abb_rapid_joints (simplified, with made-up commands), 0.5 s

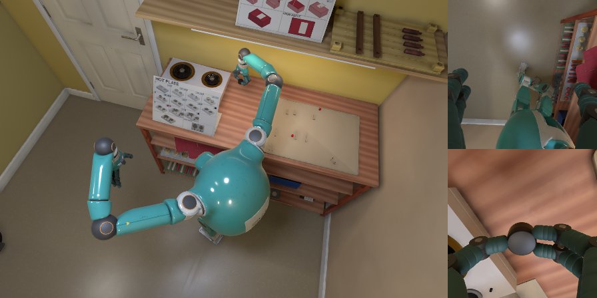R joints 97 91 -106 64 -66 77 -14, 444 -614 992, 1 -1 -100, -100 -3 -1, 26, tips 0 -24 130, 12 19 131, -12 19 131. L joints 111 91 -70 109 -61 107 -14, 362 321 1190, 0 0 -100, 47 -88 0, 126, tips 0 75 145, 12 -74 147, -12 -74 147. Torso joints 483. Base. Camera -268 369 2313, 30 -36 -89, -73 -69 3
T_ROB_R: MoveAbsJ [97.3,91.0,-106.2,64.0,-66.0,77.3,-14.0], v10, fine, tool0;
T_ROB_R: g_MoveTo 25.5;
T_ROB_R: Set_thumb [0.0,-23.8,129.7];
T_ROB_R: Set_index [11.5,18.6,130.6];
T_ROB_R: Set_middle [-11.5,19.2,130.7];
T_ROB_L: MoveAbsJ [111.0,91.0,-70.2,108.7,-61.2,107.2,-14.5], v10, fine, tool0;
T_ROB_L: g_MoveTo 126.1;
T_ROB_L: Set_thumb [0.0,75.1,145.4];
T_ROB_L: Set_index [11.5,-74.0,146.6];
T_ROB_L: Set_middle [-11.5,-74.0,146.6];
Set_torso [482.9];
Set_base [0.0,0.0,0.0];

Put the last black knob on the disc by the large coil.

T_ROB_R: MoveAbsJ [97.1,90.0,-106.2,62.9,-65.8,77.4,-14.1], v200, fine, tool0;
T_ROB_R: g_MoveTo 11.1;
T_ROB_R: Set_thumb [0.0,-16.3,126.6];
T_ROB_R: Set_index [11.5,12.7,128.2];
T_ROB_R: Set_middle [-11.5,11.2,127.6];
T_ROB_L: MoveAbsJ [110.5,90.4,-70.5,107.5,-61.7,107.1,-15.2], v100, fine, tool0;
Set_base [25.2,16.2,5.1];
